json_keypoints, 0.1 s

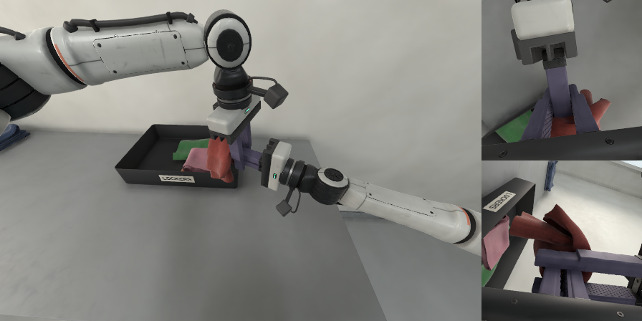R 480 86 245, 39 92 0, -13 5 99, 5. L 459 32 227, 10 -9 -99, -91 39 -13, 26. Base. Head 6 43. Camera 152 8 513, 73 7 -68, 10 -100 0
{"right": {"points": [433.0, -24.5, 245.2, 481.1, 85.5, 233.2, 478.0, 86.7, 257.7]}, "left": {"points": [447.3, 43.3, 345.4, 438.3, 41.1, 223.6, 480.6, 22.9, 229.6]}, "base": [0.0, 0.0, 0.000], "head": [0.099, 0.750]}

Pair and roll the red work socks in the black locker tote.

{"right": {"points": [432.8, -24.5, 245.0, 481.5, 85.2, 229.2, 477.3, 86.9, 261.6]}, "left": {"points": [447.2, 43.6, 345.6, 438.2, 41.1, 223.7, 480.1, 23.0, 229.7]}, "head": [0.101, 0.749]}
